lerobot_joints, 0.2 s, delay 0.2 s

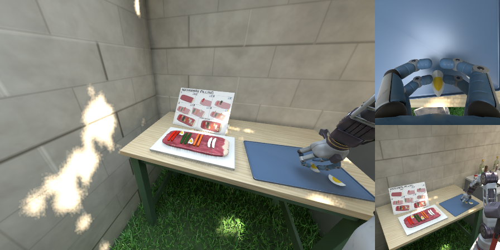R joints 46 19 116 18 29 50, 719 -370 61, 32 -12 -94, -36 -93 0, 12, tips 18 -17 129, 18 12 128, -18 18 130, -18 -18 130. Torso joints 309. Base. Camera 333 186 460, 89 -4 -46, -4 -100 0
{"j1.pos": 46.2, "j2.pos": 18.5, "j3.pos": 115.5, "j4.pos": 17.9, "j5.pos": 28.8, "j6.pos": 50.4, "grip.pos": 10, "thumb_x.pos": 18.4, "thumb_y.pos": -16.6, "thumb_z.pos": 129.1, "index_x.pos": 18.4, "index_y.pos": 11.6, "index_z.pos": 128.4, "middle_x.pos": -18.4, "middle_y.pos": 17.7, "middle_z.pos": 130.1, "ring_x.pos": -18.4, "ring_y.pos": -17.5, "ring_z.pos": 130.1, "t1.pos": 308.7, "forward.pos": 0.0, "left.pos": 0.0, "turn_left.pos": 0.0}

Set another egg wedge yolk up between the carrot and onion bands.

{"j1.pos": 36.5, "j2.pos": 14.6, "j3.pos": 115.6, "j4.pos": 11.2, "j5.pos": 30.5, "j6.pos": 65.9, "grip.pos": 9, "thumb_x.pos": 18.4, "thumb_y.pos": -16.7, "thumb_z.pos": 129.4, "index_x.pos": 18.4, "index_y.pos": 11.3, "index_z.pos": 128.3, "middle_x.pos": -18.4, "middle_y.pos": 12.4, "middle_z.pos": 128.0, "ring_x.pos": -18.4, "ring_y.pos": -12.3, "ring_z.pos": 128.3, "t1.pos": 308.7, "forward.pos": 0.0, "left.pos": 0.0, "turn_left.pos": 0.0}
